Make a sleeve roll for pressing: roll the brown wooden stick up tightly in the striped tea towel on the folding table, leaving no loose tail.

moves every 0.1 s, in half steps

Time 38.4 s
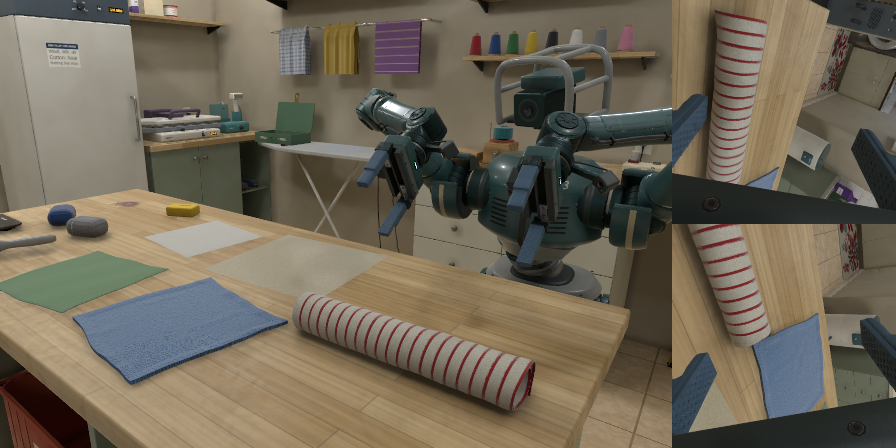C516 R516555450452557433466418454110e524519559 L563555416452558434466418454110e665520458

hold
hold
hold
hold
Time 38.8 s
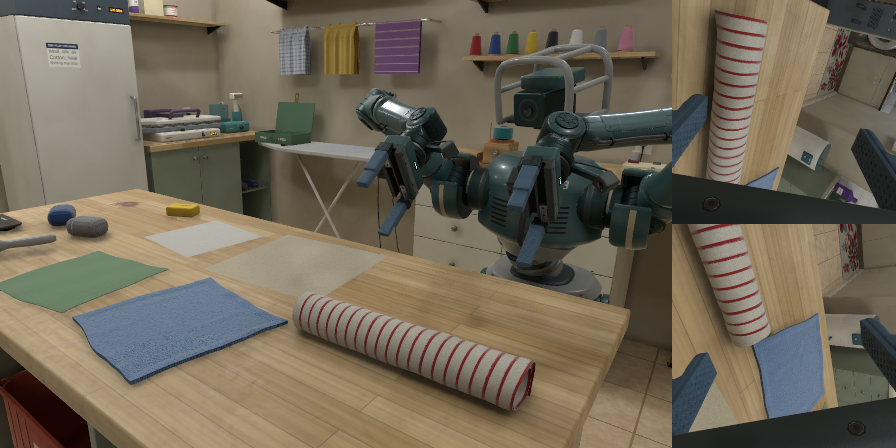C516 R516555450452557433466418454110e524519559 L563555416452558434466418454110e665520458

done
